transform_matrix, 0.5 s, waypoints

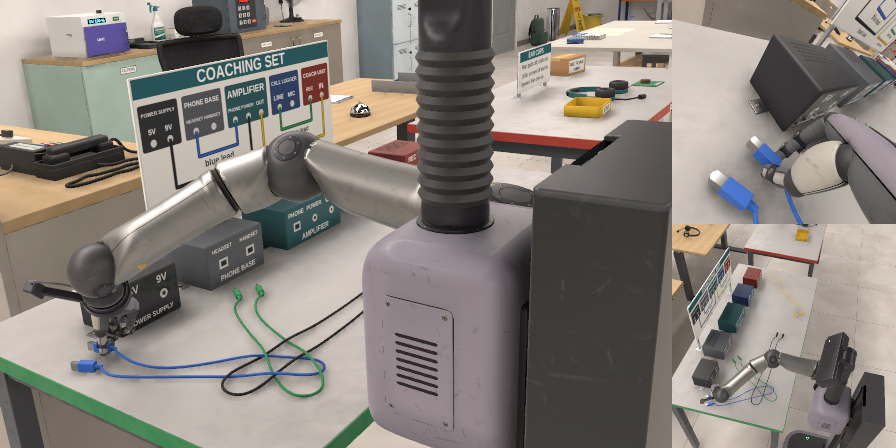R 637 -20 21, 23 11 -97, 43 -90 0, 0, tips 15 31 104, 13 50 106, 5 33 54, -9 36 47. Base. Camera -232 568 546, 56 -76 -34, -82 -57 -6
matrix: 0.872 0.430 0.233 0.637 0.416 -0.903 0.109 -0.020 0.258 0.002 -0.966 0.021; gripper: 0.000; thumb: 0.015 0.031 0.104; index: 0.013 0.050 0.106; middle: 0.005 0.033 0.054; ring: -0.009 0.036 0.047
base: 0.000 0.000 0.000

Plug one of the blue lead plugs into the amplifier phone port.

matrix: 0.915 0.366 0.171 0.569 0.312 -0.909 0.275 -0.040 0.256 -0.198 -0.946 0.077; thumb: 0.016 0.046 0.098; index: 0.015 0.036 0.100
